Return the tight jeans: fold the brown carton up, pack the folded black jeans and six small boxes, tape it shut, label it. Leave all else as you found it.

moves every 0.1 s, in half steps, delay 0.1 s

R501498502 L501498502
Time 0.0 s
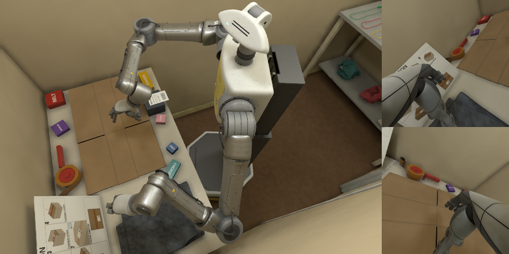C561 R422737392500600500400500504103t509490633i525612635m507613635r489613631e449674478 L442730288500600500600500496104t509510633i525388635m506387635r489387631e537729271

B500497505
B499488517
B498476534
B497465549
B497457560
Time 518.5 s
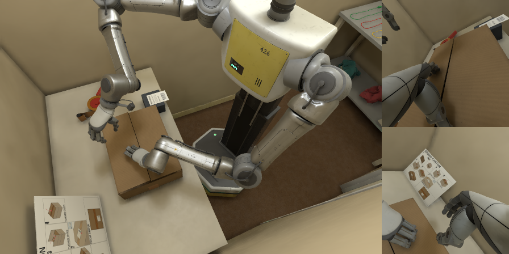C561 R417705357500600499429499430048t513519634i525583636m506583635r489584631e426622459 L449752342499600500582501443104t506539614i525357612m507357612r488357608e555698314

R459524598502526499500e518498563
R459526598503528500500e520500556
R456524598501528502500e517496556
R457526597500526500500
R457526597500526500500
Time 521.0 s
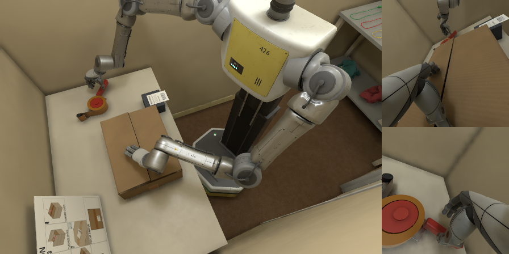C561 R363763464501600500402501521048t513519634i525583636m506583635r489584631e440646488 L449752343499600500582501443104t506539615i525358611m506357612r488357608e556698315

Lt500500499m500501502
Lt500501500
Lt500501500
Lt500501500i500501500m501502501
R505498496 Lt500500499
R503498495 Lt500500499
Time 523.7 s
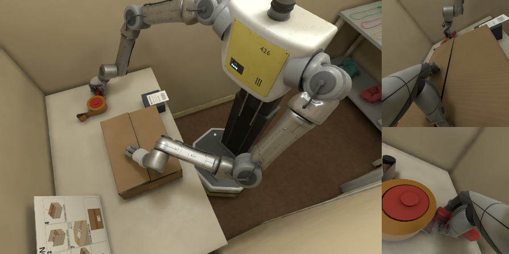C561 R364775463500600500402500521018t517540635i526574636m507574636r488573634e442659484 L449751342499600500582501443104t506540614i525357612m507357612r488357608e555697315

Rt505523491
Rt503514494i500497500m500499500r501490497
Rt500500498i500495499r500495499 Lt500499500
Rt498489500i499494499m500501500
Rt497481502i499494499r500495499
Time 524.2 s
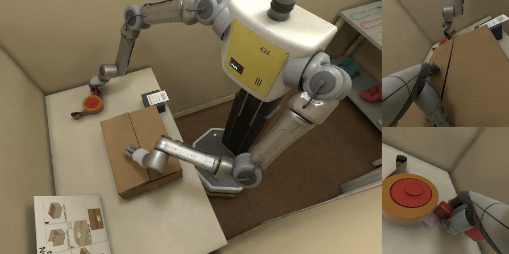C561 R363775463500600500402500521006t519551631i526575636m507573636r489564633e442659484 L449751343499600500582501443104t506540614i525358612m506357612r488357608e555698315

Rt496476503m500501501 Lm501503501
Rt500502501i498488495m499489494r500487492
Rt508535481i496466460m499465447r501470449
Rt509542476i497475434m500475425r501484426
Rt509540473i500493437m501490441r501496432
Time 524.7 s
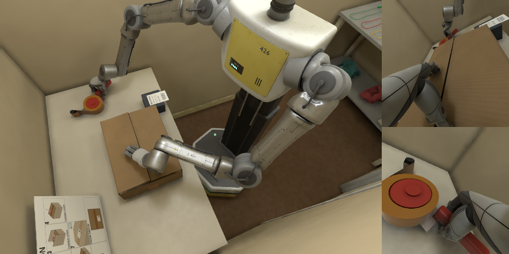C561 R364776463500600500402500521000t517542631i522549618m505543605r489536602e442659484 L449752343499600500582501443104t506540614i525358612m507357612r488357608e555697315

Rt507531475i500500464r500511471
Rt504518483m500506485r499510482 Lm500502502
Rt504514486i500502487
Rt503514488i500502485m499507484r499510481
Ri500502484m499507483
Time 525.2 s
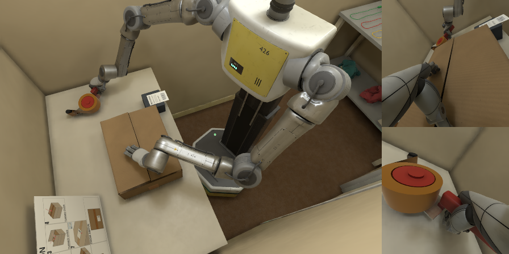C561 R364776463501600501402500521000t523567612i522544581m507541578r490535574e442660483 L449751343499600500582501443104t506540614i525358612m507357612r488357608e556698315

Rt503513488i500503483
Rt503514487i500504482m499507482 Lt500499501m500502502
Rt504515487r499510480
Ri501503481
Rt504516486m499506481
Ri501502480m498506481
Rt504517486i500502479r498510479
Rt504517485m498506480
Ri500502478
Rt504518485r498510478
Rm499506479
hold
Rt504518484r498510477
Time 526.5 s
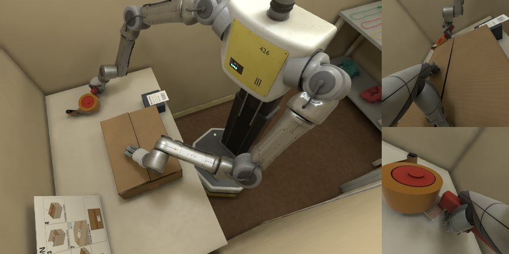C561 R364776463501600501402500521000t523567613i522544581m506540577r490535573e442660483 L449751343499600500582501443104t506540614i525358612m507357612r488357608e556698315

Rm499506478
Ri501502478 Lm500502501
hold
Rt505519483
hold
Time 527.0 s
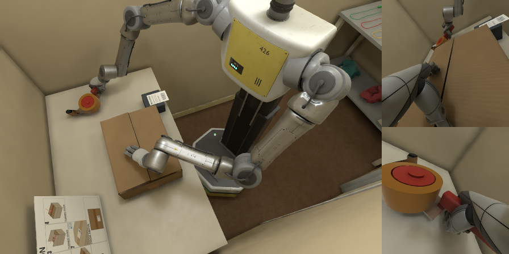C561 R364776463501600501402500521000t523567613i522544581m506539577r490534573e442660483 L449751343499600500582501443104t506540614i525357612m507357613r488357608e556698315

hold
hold
hold
hold
Li500499500
Lm500501502
Rt505519482
Ri500502478 Li500501500
Rt505520482
Rr497511477
Lm499501501
hold
hold
Lm500501500
hold
hold
hold
Rt505520481
Ri501502478
hold
Rt505521481
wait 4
Lm500501501
Lm500501502
R502492499
R502490499 Li500500501
Ri500502478
Rt505521482 Li499500500
R503494500 Li500500499
